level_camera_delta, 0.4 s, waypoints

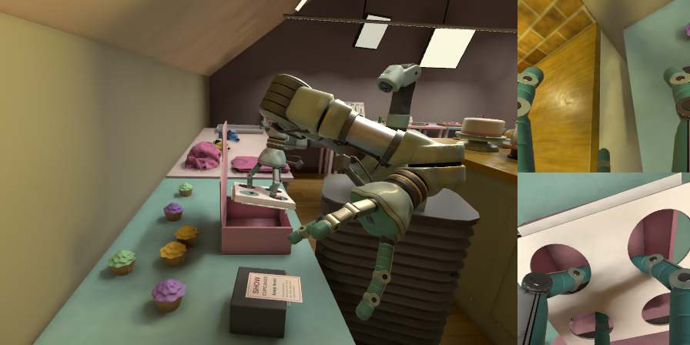R 36 334 837, -16 97 -18, -64 -24 -73, 58, tips 0 -23 145, 39 20 146, -40 20 146. L 101 225 326, -77 50 -39, -36 16 92, 142, tips 0 82 147, 71 -41 147, -71 -41 147. Base. Camera 480, 1 30 95, 100 -4 0

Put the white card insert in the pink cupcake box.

R484527497498503502486t500500500i494499500m506499499 L500500500 B500500500
